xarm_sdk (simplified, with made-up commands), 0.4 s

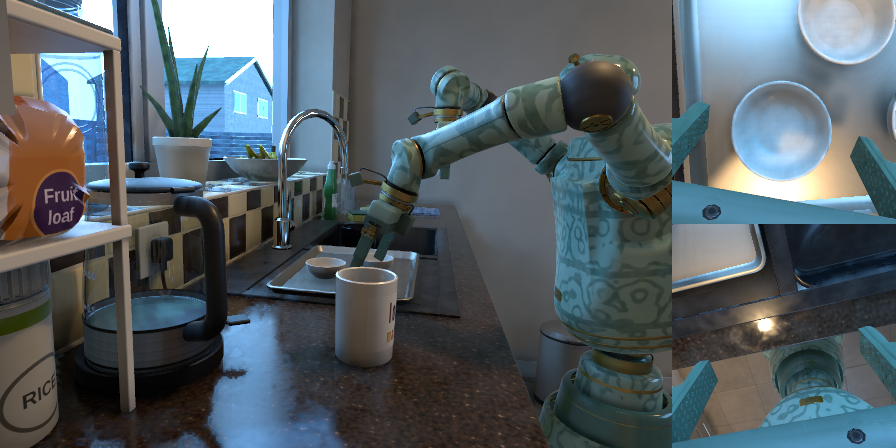R 447 3 218, 0 0 -100, 0 -100 0, 110. L 584 316 62, 36 -8 -93, -26 -97 -1, 110. Camera 475 1166 267, 20 -97 -16, -98 -21 3
right.set_servo_cartesian([447.1, 3.1, 218.2, 180.0, 0.1, 0.0])
right.set_gripper_position(850)
left.set_servo_cartesian([584.1, 316.1, 61.6, -179.1, -22.0, -15.3])
left.set_gripper_position(850)

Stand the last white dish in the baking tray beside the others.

right.set_servo_cartesian([446.6, 3.0, 218.3, 180.0, 0.0, 0.0])
left.set_servo_cartesian([560.0, 321.8, 125.7, -179.1, -21.9, -15.3])
